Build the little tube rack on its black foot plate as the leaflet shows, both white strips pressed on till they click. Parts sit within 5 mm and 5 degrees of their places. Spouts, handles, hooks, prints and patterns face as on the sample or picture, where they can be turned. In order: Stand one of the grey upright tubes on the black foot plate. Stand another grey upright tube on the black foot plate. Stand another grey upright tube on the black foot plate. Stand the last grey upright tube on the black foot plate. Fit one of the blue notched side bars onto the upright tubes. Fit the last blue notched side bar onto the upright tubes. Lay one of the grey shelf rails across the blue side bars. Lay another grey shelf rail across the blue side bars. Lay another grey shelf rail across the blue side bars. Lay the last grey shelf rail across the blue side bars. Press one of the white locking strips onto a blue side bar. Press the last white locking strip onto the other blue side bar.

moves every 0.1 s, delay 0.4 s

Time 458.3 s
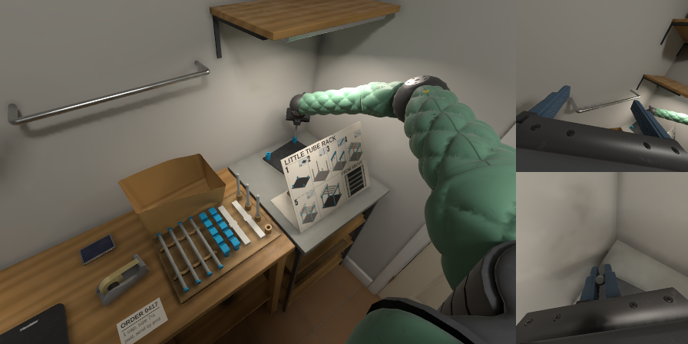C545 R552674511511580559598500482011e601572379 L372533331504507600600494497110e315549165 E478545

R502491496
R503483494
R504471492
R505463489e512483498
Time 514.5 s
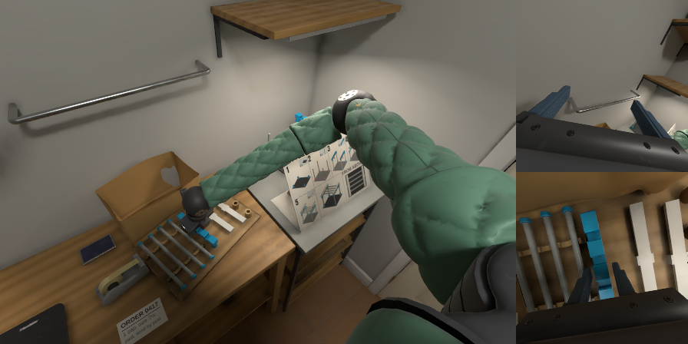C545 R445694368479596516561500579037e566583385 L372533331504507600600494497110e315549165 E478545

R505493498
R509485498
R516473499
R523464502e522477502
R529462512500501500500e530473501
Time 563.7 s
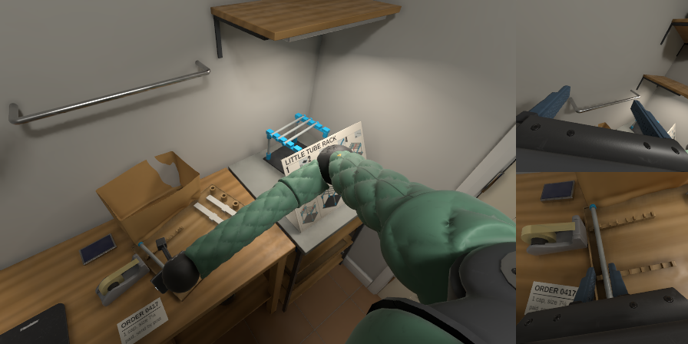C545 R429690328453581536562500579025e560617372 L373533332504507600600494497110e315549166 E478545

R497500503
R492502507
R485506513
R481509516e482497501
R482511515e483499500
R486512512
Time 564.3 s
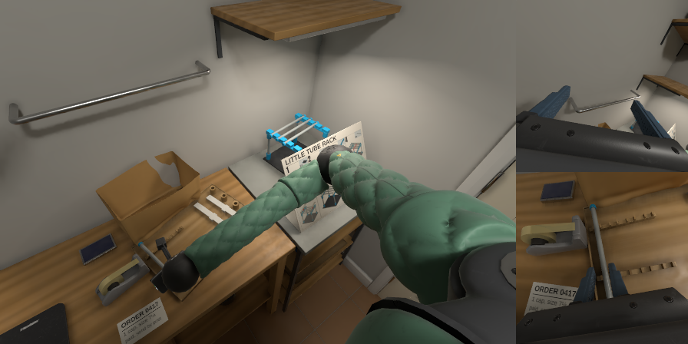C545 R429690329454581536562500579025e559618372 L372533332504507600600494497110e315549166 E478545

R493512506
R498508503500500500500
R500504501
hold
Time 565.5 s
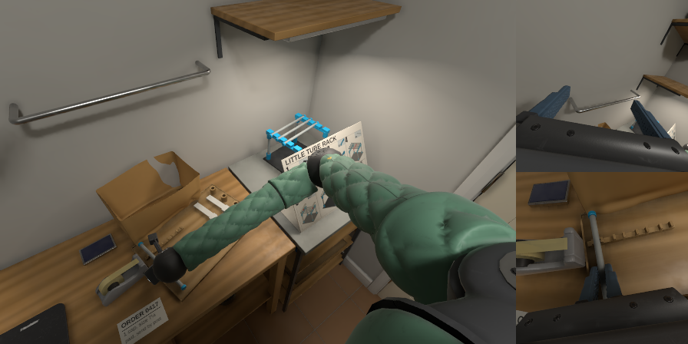C545 R419699337454581536562500579011e553619371 L373533332504507600600494497110e316549166 E478545

R514475494e506488507
R520467495500502500500e511485508
R528465505500507500500e520486507
R534467519500511500500e528486506
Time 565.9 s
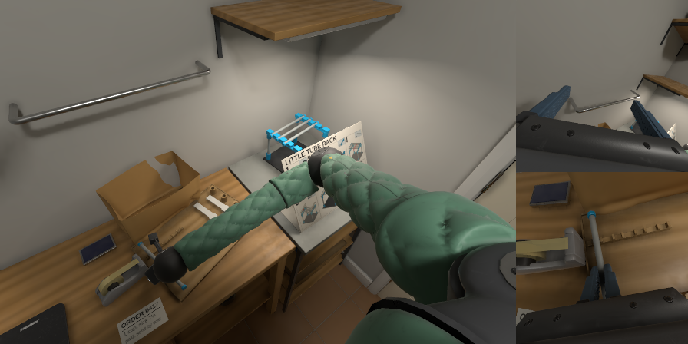C545 R420697336454581536562500579011e553619371 L373533332504507600600494497110e316549166 E478545

R537473531500515501500e532487505
R537476538500517501500e533488503
R537480541501518501500e533489501
R538481542501519500500e532489500
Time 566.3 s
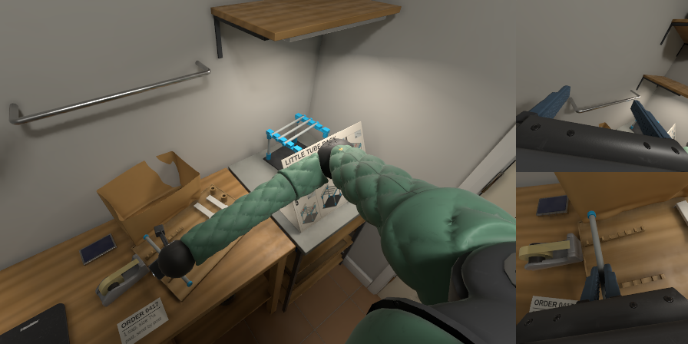C545 R429684337456581539567500574011e560614374 L373533332504507600600494497110e316549166 E478545

R538482542500519500500e530488500
R538481542500519501500e530488499
R537481542501518501500e528488498
R538482541500518500500e527488498
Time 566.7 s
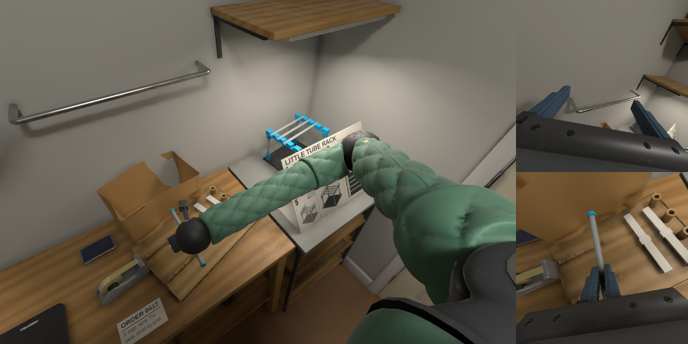C545 R444675353466580549583501556011e575608376 L372533332504507600600494497110e315549165 E478545

R538482542500518500500e525487498
R538482542500519501500e524488497
R539481542501519501500e523487497
R539482541501519501500e521488497
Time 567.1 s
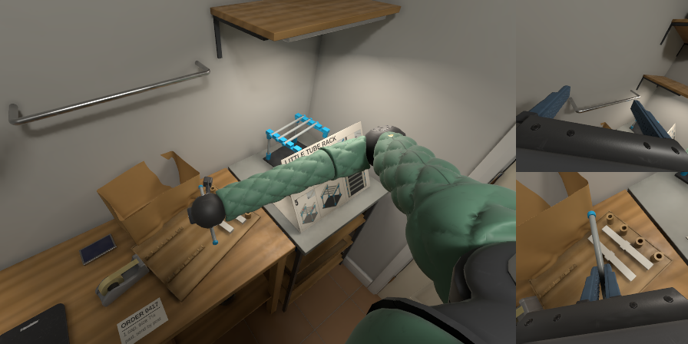C545 R460667371480580556595502531011e589603375 L372533331504507600600494497110e315549165 E478545

R539482540500519500500e519488497
R539481541500519500500e518490496
R539482541500519501500e517489496
R540484540500519501500e514489497
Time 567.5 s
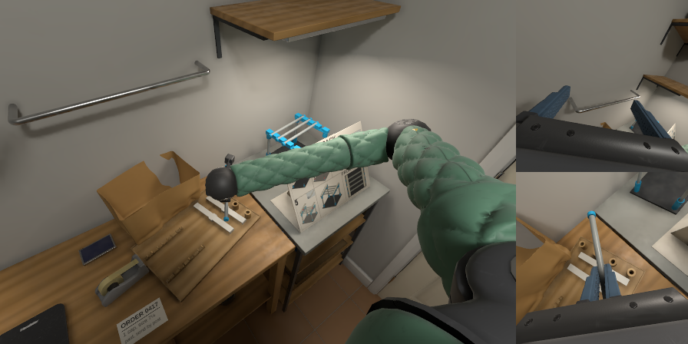C545 R476660389495580560600503504011e601597373 L372533331504507600600494497110e315549165 E478545

R541484539500520501500e513490497
R541485537500519500500e511493497
R541487536501518500500e511493497
R542491536501518501500e511494496
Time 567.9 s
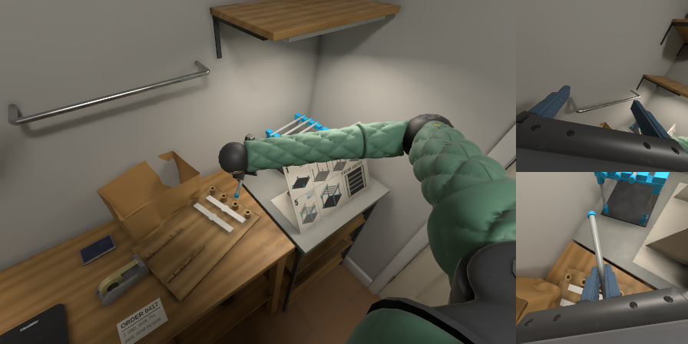C545 R492653406511581558597504476011e610592371 L372533331504507600600494497110e315549165 E478545

R543496536500516501500e512495495
R545499536500513500500e513496494
R544502535500510500500e511496495
R544504535500509500500e510497495
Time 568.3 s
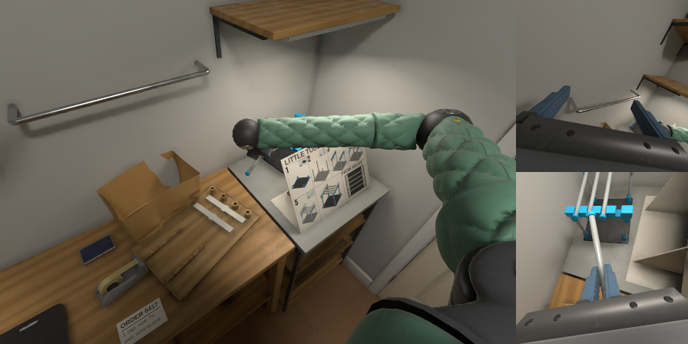C545 R509648422526581553587505451011e617587369 L372533331504507600600494497110e315548164 E478545

R544506536501508500500e509499495
R544507535501507500500e508500495
R539506531501505501500e505499497
R533505526500504500500
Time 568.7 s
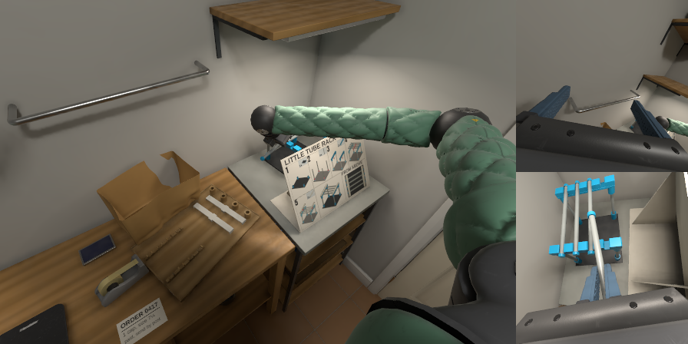C545 R527648438535581547576505435011e624585366 L372533331504507600600494497110e315548164 E478545

R525504518500503500500
R515502511
R507500504
hold
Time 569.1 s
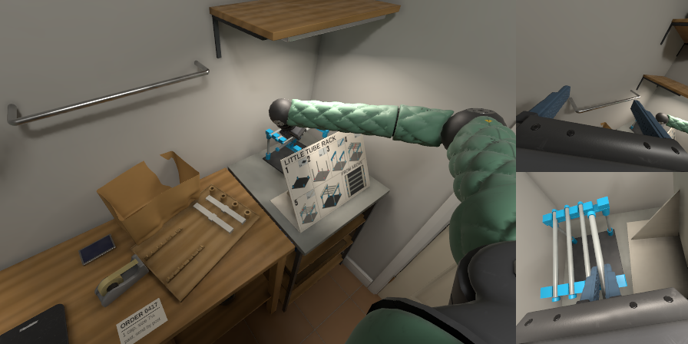C545 R544652452539581544569505428011e629583363 L372533331504507600600494497110e315548164 E478545

R500499499
R500499499500501500500
hold
hold
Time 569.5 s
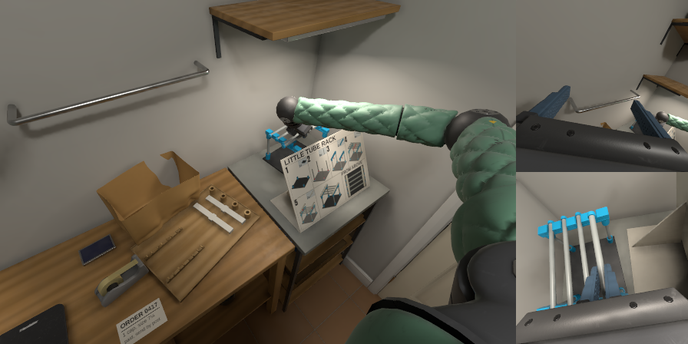C545 R550653456540581543568505427011e630583362 L372533331504507600600494497110e315548164 E478545

R505499503
R510500509
R516501514
R519502516
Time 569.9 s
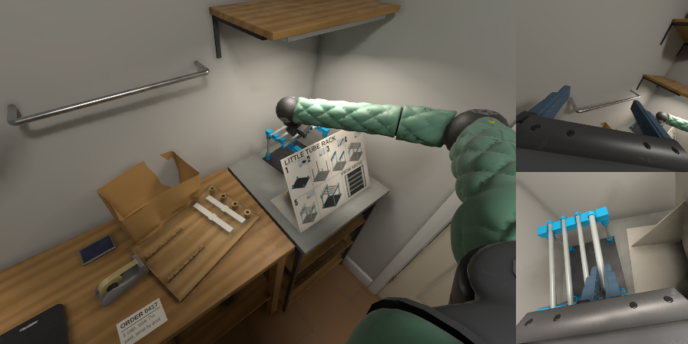C545 R550653456540581543567505426011e630584362 L372533331504507600600494497110e315548164 E478545

R516505513501499500500
R510508508e495501503
R504511503
R501512500
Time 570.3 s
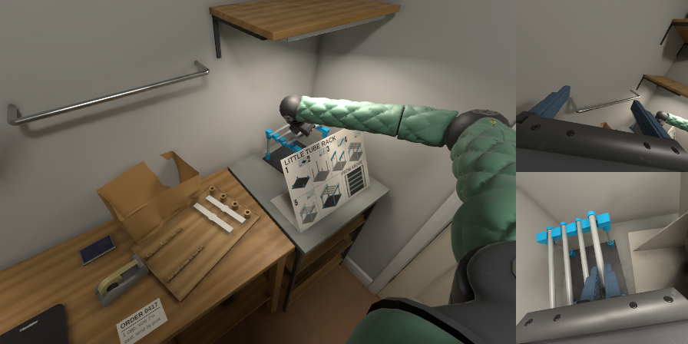C545 R554654461540581542567505426011e630584362 L372533331504507600600494497110e315548164 E478545

R500513498
R500509499
R501505499
hold
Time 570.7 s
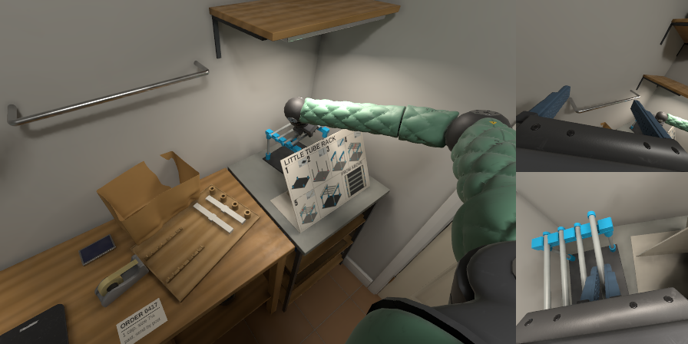C545 R558657464540581543568505427011e631584361 L372533331504507600600494497110e315548164 E478545

hold
hold
R501499499500500500514
hold
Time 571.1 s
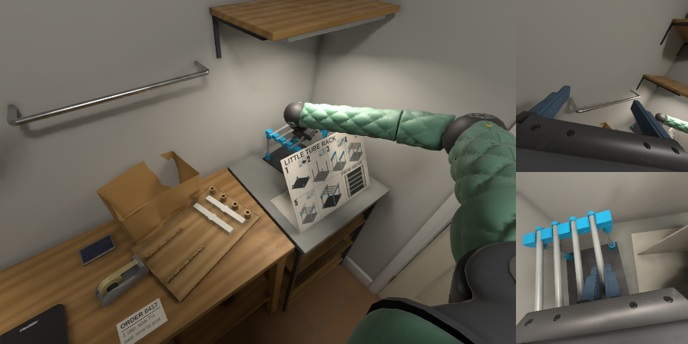C545 R558662464540581543568505427011e630586361 L372533331504507600600494497110e315548164 E478545

hold
hold
R501495499
R501488499
R500481498
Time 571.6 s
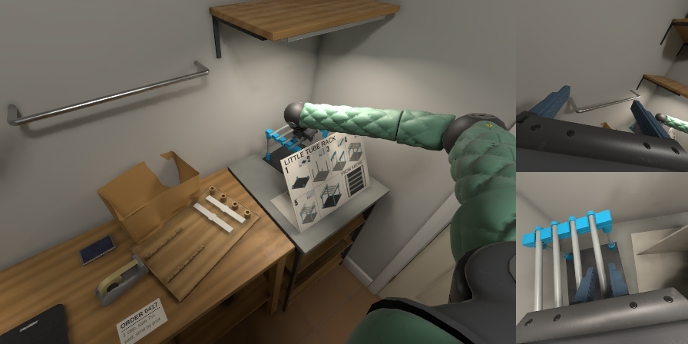C545 R558662464540581543568505427025e630586361 L372533331504507600600494497110e315548164 E478545

R499479497500499500500
R493481494500495500500
R483485489499491500500e498495503
R473489483499487499517e496496504
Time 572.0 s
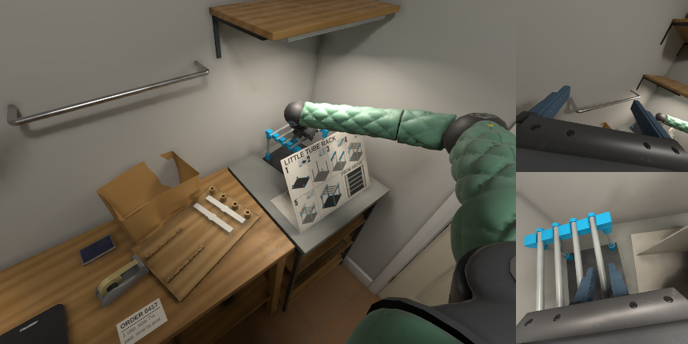C545 R558660464540581543568506427025e631585361 L372533331504507600600494497110e315548164 E478545

R466493480499483499500e496499503
R463497478499481499500e495501503
R463498478499481499500e494501504
R461500477498481500500
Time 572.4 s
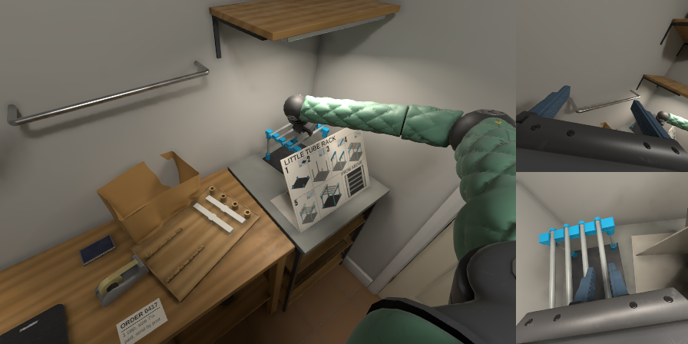C545 R554653462537581545573505432025e632582360 L372533331504507600600494497110e315548164 E478545

R461501477498481500500
R459502476499481500500
R459503476499481500500e488504507
R459504475499481499500e487503508
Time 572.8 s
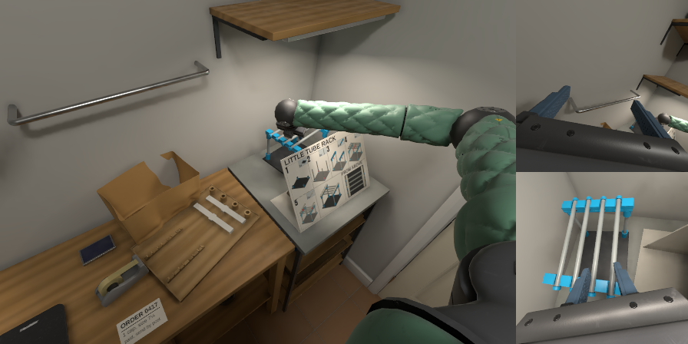C545 R539652453526581553588503453042e632581361 L372533331504507600600494497110e315548164 E478545

R459506473499481499500e485506508
R461510471498481499500e485508507
R463513468498481500500e486509506
R464517465499481500500e487510505
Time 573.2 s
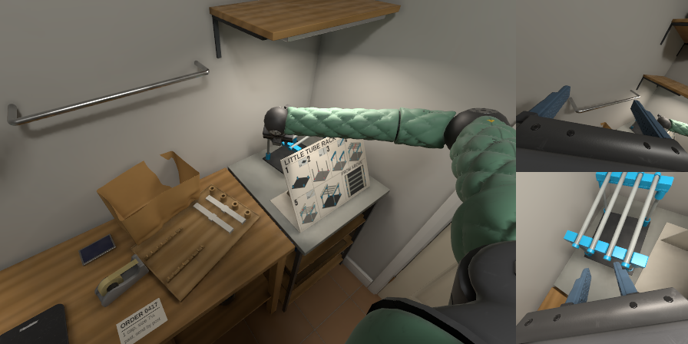C545 R522653444511582556598502479042e629583362 L372533331504507600600494497110e315548164 E478545

R467520463499481500500e487512504
R467522461498481500500e486511505
R468524459498481499500
R469524458499481499500
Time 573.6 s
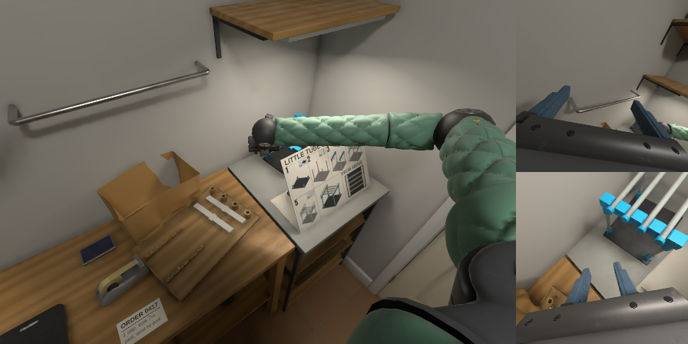C545 R506656433498583556600500504042e625585365 L372533331504507600600494497110e315548164 E478545

R471525458499482500500
R471525457498482500500e483514504
R473526458498482500500e481513505
R473524459499482500500e480513505
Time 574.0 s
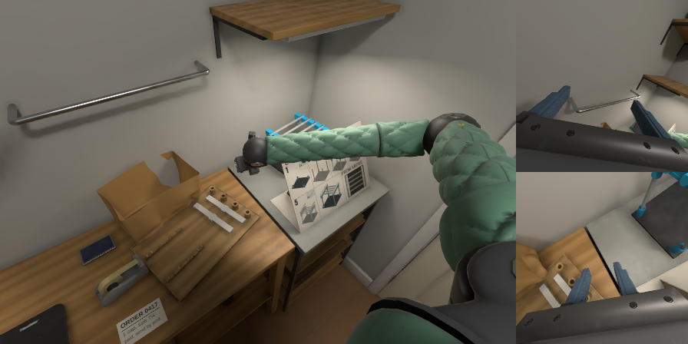C545 R489667416482584551594499535042e620589367 L372533331504507600600494497110e315548164 E478545

R475525459499483499500e479515504
R476522462499484499500e478514504
R482518470499487500500e482510504
R486512478499491500500
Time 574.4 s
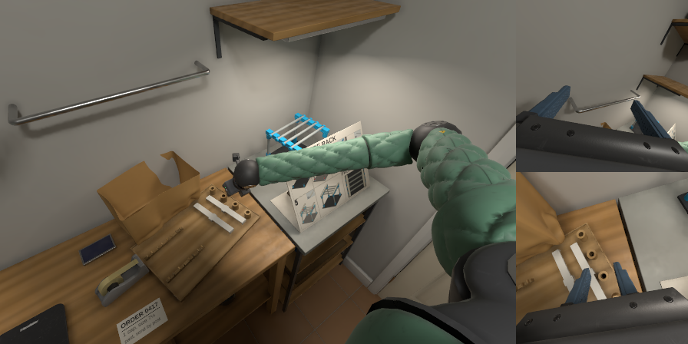C545 R478676400472585544583499555042e614596368 L372533331504507600600494497110e315549164 E478545

R492507485499494500500
R496503491
R500501497500499500500
R501499499
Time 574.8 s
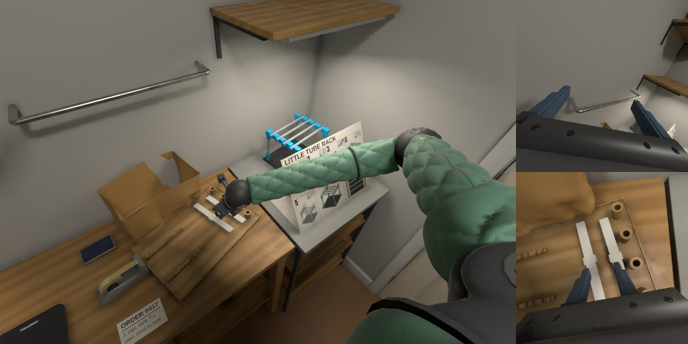C545 R466688383462586534566499575042e607601369 L372533331504507600600494497110e315549165 E478545

hold
hold
hold
hold
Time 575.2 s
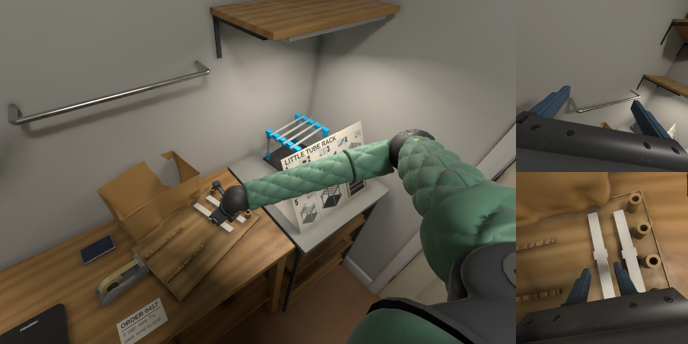C545 R464690379461587531562500579042e605602369 L372533331504507600600494497110e315549165 E478545

R502499500
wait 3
R496502504
R489506509
R484512512500499501500
